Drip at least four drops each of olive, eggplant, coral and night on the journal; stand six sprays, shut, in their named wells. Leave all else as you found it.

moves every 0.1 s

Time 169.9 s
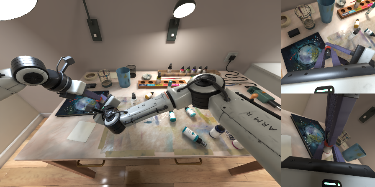C542 R441599349445533577558449563033e546547305 L441590342523585548596490472023e372552260 E498542

hold
hold
hold
hold
L500499500501504502500
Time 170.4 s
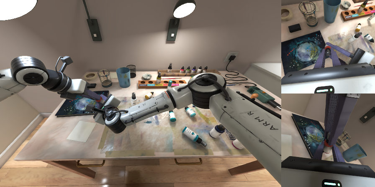C542 R441599348444533576557449564033e547546305 L441590341522585548597485482023e372553260 E498542

L500499500502508505510
L500500500502507504509
L500500500
hold
hold
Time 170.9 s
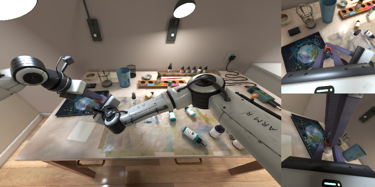C542 R441599349445533577558449564033e546547305 L441590342523585548596489474032e372553260 E498542

hold
L496487492500500500509
L493473485
L492468482500499500500
R501500501 L493471483499498499500
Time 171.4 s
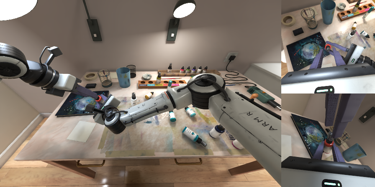C542 R441599349445533577558449564033e546547305 L439579335522585548596489475041e370549257 E498542

R506498503499500500500 L495482490498494496500
R514496507498500501500 L498494497497491495500
R526493513497500502500 L500500500497493496500
R536489519496500503500
R542487522495499503500
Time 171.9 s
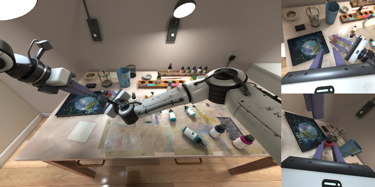C542 R454595355443535575559454567033e559543306 L438576334523585548597482485041e370547256 E498542

R544487523494499503500
R545487523494500503500
R545487523494500503500
R545489523495500503500
R546492524494500503500
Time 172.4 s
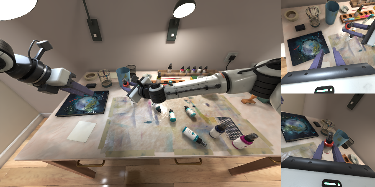C542 R479588368441540570561466571033e584535303 L438576334523585548597482485041e370547256 E498542

R546496524494500503500
R547498524494500503500
R547499524494501502500
R547498524494501502500
R546499524494500503500
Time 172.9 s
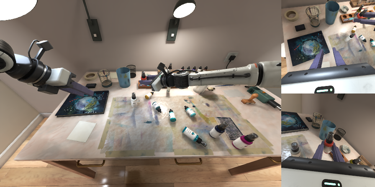C542 R504587381438545565563478575033e599527295 L438576334523585548597482485041e370547256 E498542

R546501524494500503500
R546504524494501502500
R546507523494501502500
R545509523494501502500
R545510523494501502500
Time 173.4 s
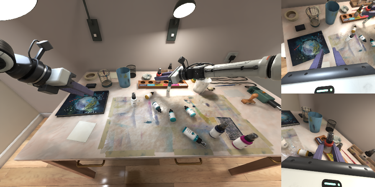C542 R530590395437549560564490576033e600522293 L438576334523585548597482485041e370547256 E498542

R545511523494500502500e498517505
R544511523494500502500e499528507
R538512522495501502500e494530509
R528510521496501502500e486529510
R512509517498501501500e484527510 Le500501500
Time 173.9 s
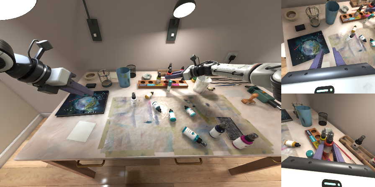C542 R549597407434552555564500577033e594538299 L438576334523585548597482485041e370547256 E498542

R501507514e484521509 Le500501500
R496505510e488515506
R495502506500501500500
hold
hold
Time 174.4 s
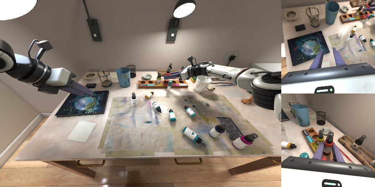C542 R547598410435552555565500576033e590542300 L438576334523585548597482485041e370548256 E498542

hold
hold
R500500501
hold
hold
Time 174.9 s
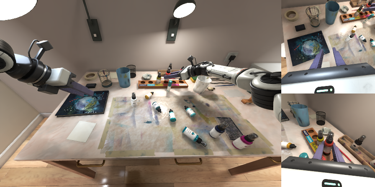C542 R548598410435552555565500576033e590542301 L438576334523585548597482485041e370548256 E498542

hold
hold
R500502500
R500504500
R499505501
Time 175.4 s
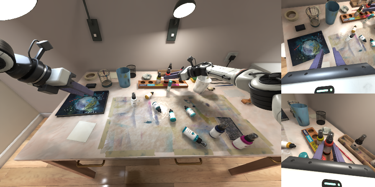C542 R547600410435552555565500576033e590543301 L438576334523585548597482485041e370548256 E498542

R499504501
R500504501501500501500
R500504501
R500505501
R500504501
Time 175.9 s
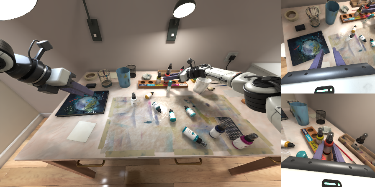C542 R547602411434551556565500576033e588546301 L438576334523585548597482485041e370548256 E498542

R500505500
R500505500
R500505500
R500505500
R500506500
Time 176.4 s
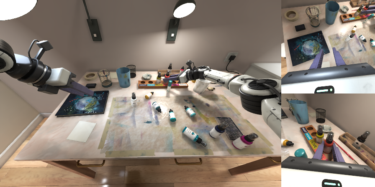C542 R547605411435551556565500576033e587548301 L438576334523585548597482485041e370548256 E498542

R500506500
R500506500
R500505500
R500505500
R500504500
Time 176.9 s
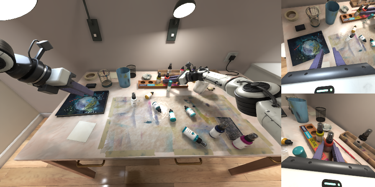C542 R547607411434551556565500576033e585551302 L438576334523585548597482485041e370548256 E498542

hold
hold
hold
hold
hold
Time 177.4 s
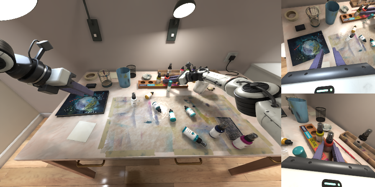C542 R547607411434551556565500576033e585551302 L438576334523585548597482485041e370548256 E498542

hold
hold
hold
hold
hold
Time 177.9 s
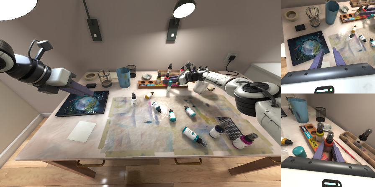C542 R547607411434551556565500576033e585551302 L438576334523585548597482485041e370548256 E498542

hold
hold
hold
hold
hold
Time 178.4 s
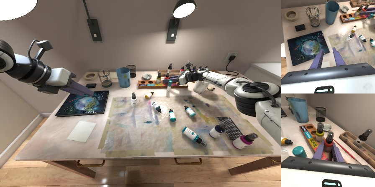C542 R547607411434551556565500576033e585551302 L438576334523585548597482485041e370548256 E498542

hold
hold
hold
hold
hold
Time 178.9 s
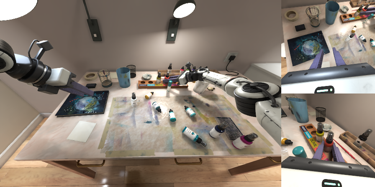C542 R547607411434551556565500576033e585551302 L438576334523585548597482485041e370548256 E498542

hold
hold
hold
hold
hold
